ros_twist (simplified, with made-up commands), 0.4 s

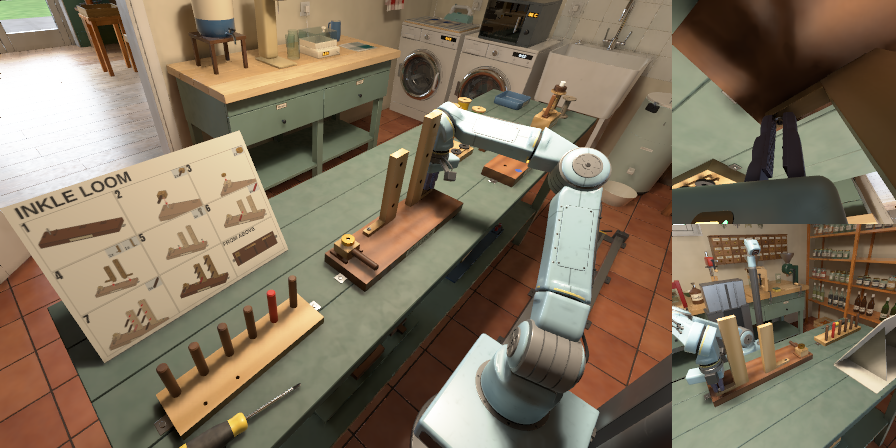R 512 -234 53, 0 3 -100, 35 94 3, 9. Camera 140 576 601, 51 -57 -65, -72 -70 5

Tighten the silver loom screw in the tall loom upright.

twist: {linear: {x: 0.005, y: 0.000, z: 0.000}, angular: {x: -0.02, y: 0.03, z: -0.75}}
gripper: {position: 0.000}
